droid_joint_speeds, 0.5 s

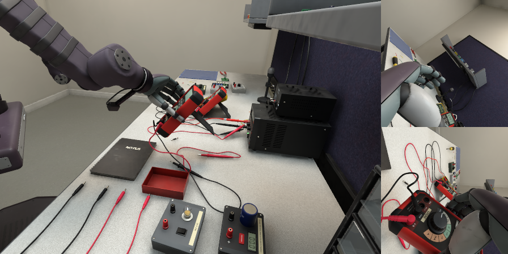R joints 36 11 11 124 -77 -22 -28, 626 -419 949, 65 -36 -67, 49 87 0, 74, tips 16 -1 140, 21 89 141, 4 88 140, -12 89 136, -27 88 120. L joints -52 46 -41 139 5 -87 100, 593 60 1030, 61 -78 12, -78 -62 -6, 114, tips 15 24 137, 21 -109 141, 4 -109 141, -13 -110 136, -28 -111 118. Torso joints 458. Camera 324 -910 1206, 51 72 -47, 83 -56 3

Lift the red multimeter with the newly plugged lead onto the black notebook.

[0.18, -0.21, -0.17, 0.25, -0.92, -0.64, 0.12, 0.48, 0.000, 0.000, 0.000, 0.000, 0.000, 0.000, 0.000, 0.000, 0.000, 0.000, 0.000, 0.000, 0.000, 0.000, 0.000, 0.00, 0.00, 0.00, 0.00, 0.00, 0.00, 0.00, 0.00, 0.000, 0.000, 0.000, 0.000, 0.000, 0.000, 0.000, 0.000, 0.000, 0.000, 0.000, 0.000, 0.000, 0.000, 0.000, 0.000]
